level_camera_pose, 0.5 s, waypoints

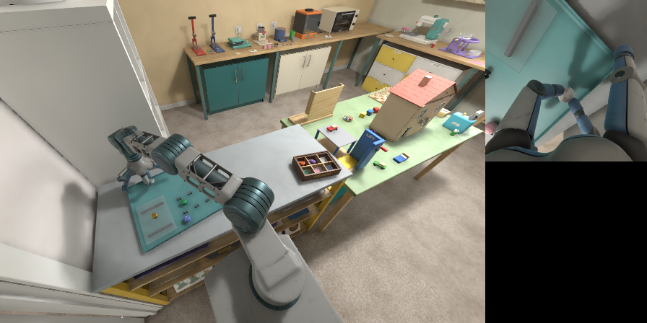R -450 717 513, 0 100 0, -47 0 88, 19, tips 0 -18 157, 110 0 149, 0 20 157, -113 0 147. Base. Head -25 49. Camera 1564, 0 75 66, 100 0 0
R388679378500600500453500588019t500500500i500500500m500500500r500500500 B500500500 E500500

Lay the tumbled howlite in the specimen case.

R403662381493599511460487591004t500504498i503500498m500493497r504500502
